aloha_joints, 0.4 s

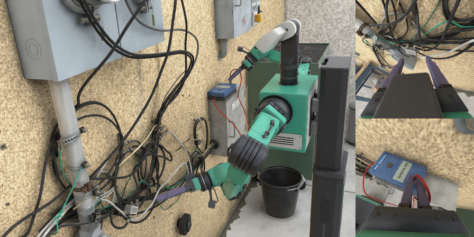R joints 53 95 -52 55 -48 68 -63, 469 -568 1002, 69 21 -69, 29 -96 0, 9. L joints 39 96 -104 133 -38 -85 100, 385 403 857, 78 58 -24, 38 -73 -57, 60. Torso joints 674. Camera -192 1306 1550, 44 -82 -36, -89 -45 -8
[0.685, 1.670, -1.812, 2.320, -0.666, -1.481, 1.742, 0.75, 0.926, 1.660, -0.908, 0.959, -0.835, 1.189, -1.105, 0.12, 0.674]

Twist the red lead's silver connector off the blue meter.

[0.685, 1.670, -1.813, 2.320, -0.666, -1.482, 1.742, 0.75, 0.936, 1.643, -0.863, 0.935, -0.884, 1.227, -1.087, 0.08, 0.674]
